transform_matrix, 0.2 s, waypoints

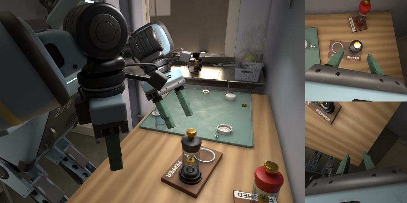R 438 -351 1043, 0 0 -100, 49 -87 0, 39. L 535 -150 1015, 44 -25 -86, -50 -87 0, 70. Base. Camera 579 -619 1272, -22 89 -41, 98 21 -5
right matrix: 0.871 0.490 -0.002 0.438 0.490 -0.871 -0.003 -0.351 -0.003 0.001 -1.000 1.043; gripper: 0.039
left matrix: 0.747 -0.500 0.437 0.535 -0.432 -0.866 -0.252 -0.150 0.505 0.000 -0.863 1.015; gripper: 0.070
base: 0.000 0.000 0.000

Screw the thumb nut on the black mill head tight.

right matrix: 0.871 0.491 -0.001 0.494 0.491 -0.871 -0.003 -0.278 -0.003 0.002 -1.000 1.043
left matrix: 0.502 -0.736 0.455 0.542 -0.538 -0.677 -0.502 -0.138 0.677 0.007 -0.736 0.995
